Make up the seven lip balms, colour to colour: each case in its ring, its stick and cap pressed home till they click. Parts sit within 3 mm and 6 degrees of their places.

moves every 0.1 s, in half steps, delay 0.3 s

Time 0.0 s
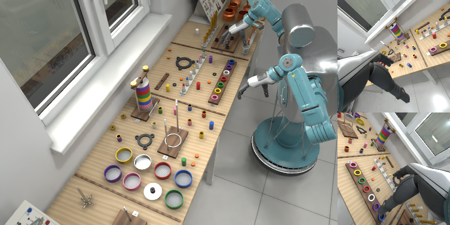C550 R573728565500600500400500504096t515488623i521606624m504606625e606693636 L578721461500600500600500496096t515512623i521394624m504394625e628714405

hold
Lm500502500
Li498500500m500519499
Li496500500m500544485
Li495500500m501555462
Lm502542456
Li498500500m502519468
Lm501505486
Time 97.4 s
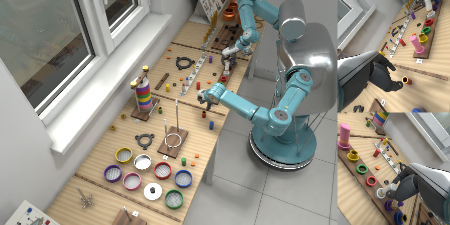C550 R569767568500600500402500518007t515531624i515562625m506544566e599701635 L528767489500600500550500413024t515480624i515426625m506457574e596727427

R500524500t507544473
R501528502
R499530503
R499528503
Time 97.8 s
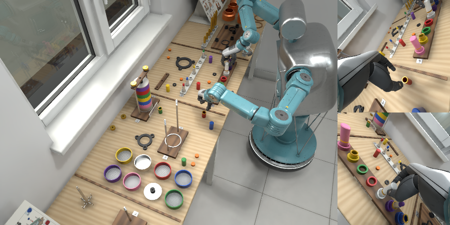C550 R569767568499600500402499518005t514534623i516564625m506545563e598702635 L528767489500600500550500413024t515480624i515426625m506457574e596727427

R499528503
hold
hold
R499514503t504524490i505472489 L498528501i500501500
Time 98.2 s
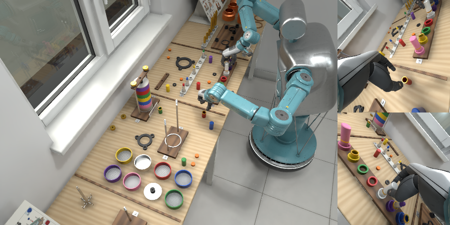C550 R569768568498600500402498518005t514535622i515564625m506545563e598702635 L529767489500600500550500413024t515480624i515426625m506457574e596727427

R500502504t500499500i500499500 L498554501t501495500i501504500
R499502503t500499500i500501500 L498564501t500498500i500501500e504512495
Rt500499500i500502500 L500554500i500501500e500504500
R500502500i500502500 L500536500t500494499i500506499m500500499e502504499
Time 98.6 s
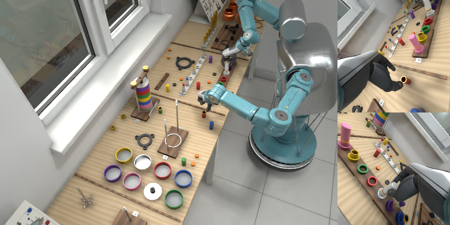C550 R569768568499600500402499518006t514534622i515564625m506545563e598702635 L528771489500600500550500413024t515480624i515426625m506457574e597728427

Rt500499500i500502500 L500520500498500501500t500496500i500504500m500500501e500506500
Rt501489501i501509500m500499504
Rt502485501i501509500m500499506 Lt500498501i499502501
Rt501489501i500506500m500500506 Lt500497500i500503500
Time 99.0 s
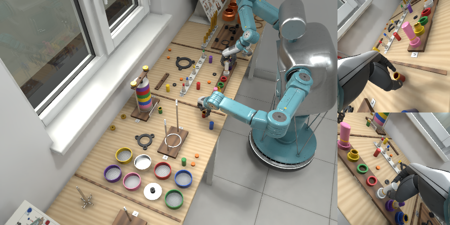C550 R569768568500600500402500518010t513532623i515567625m506545563e598702635 L528781489500600500550500413017t515475624i516430625m506457573e597730427

Rt501496501i499500500m500500506 Lt500496500i500505500
Rm500500505 Lt500495500i500506500
Ri500499500m500499504
R500498500m500500502 L500498500t500499500i500502500
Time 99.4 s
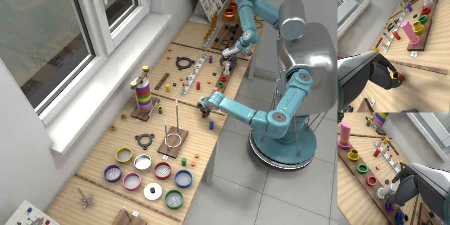C550 R569768568500600500402500518026t515519624i515576625m506544569e598702635 L528781489500600499550500413012t515472624i515433625m506457574e597731427

R500484500m500500502 L500482500t501494498i501507498m500500498
R498464501m500500501 L499460507502500499500t501488496i502513496m500500497
R489448510 L497442526t501485495i502515495m500500497
R477442521e524478526 L495436552i502514495m500500497
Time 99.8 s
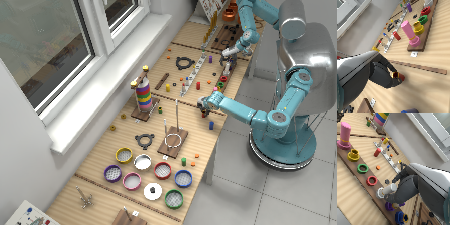C550 R569767568500600500402500518025t515519624i515575625m506544573e598702635 L528781489500600499550500413009t515470625i515436626m506457574e597731427

R456452538e523490533 L490448581t501484496i502516495m500500497
R440464549e521504541 L489466602m500500497e449468550
R440480549e513512534 L490484613t501484495m500500497
R455488539500498500500e511508526 L495492613
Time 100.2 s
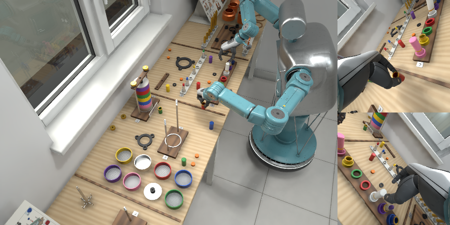C550 R565757571500600500402500518025t515519624i515575625m506544574e602698638 L528769497500600500550500413007t515469624i515437625m506457571e594727429

R476494519e505506515 L510498612m500500497
R492498506 L528498609
L551498600m500500497
L568496589
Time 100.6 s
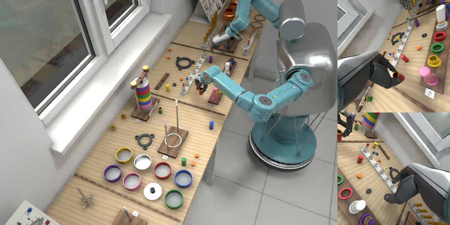C550 R554752580500600500401500517025t515519624i515575625m506544574e605700644 L526766520500600500550500413007t515469624i515437625m506456568e583721441

L584498576e489472532
L593500565m500499498e496466527
R500500500 L599502557e496470527
L597508554
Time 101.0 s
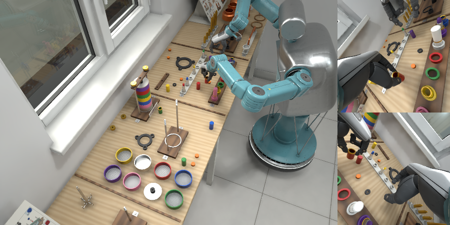C550 R554752580500600500401500517025t515519624i515575625m506544574e605700645 L538765541500600500550500413007t515468624i515437626m506456564e576717452

L575520542
L552528527
L527520513
L509508504
